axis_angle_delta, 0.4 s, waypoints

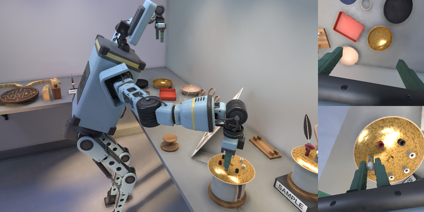R 363 -755 194, -1 1 -100, 65 76 0, 17. L 456 437 421, 0 0 -100, 0 100 0, 110. Base. Camera -91 -1370 774, 26 86 -44, 96 -29 1

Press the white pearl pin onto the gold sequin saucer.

right position: 0.1 0.0 -0.1; gripper: 0.0
left position: 0.0 0.0 0.1; rotation: 0.73 0.68 0.08 0.2
base: 0.0 0.0 0.0
